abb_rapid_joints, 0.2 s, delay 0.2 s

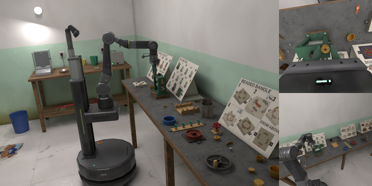R joints 2 19 76 0 85 167, 507 -83 192, -1 0 -100, -19 98 0, 32. Torso joints 314. Base. Camera 347 -2071 688, 1 95 -32, 100 -4 -8
MoveAbsJ [2.1,19.5,75.5,-0.2,85.3,166.8], vmax, fine, tool0;
g_MoveTo 31.6;
Set_torso [314.2];
Set_base [0.0,0.0,0.0];

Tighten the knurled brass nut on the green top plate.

MoveAbsJ [2.0,19.4,75.7,-0.1,84.8,149.8], vmax, fine, tool0;
g_MoveTo 42.9;
Set_base [0.2,0.0,0.0];
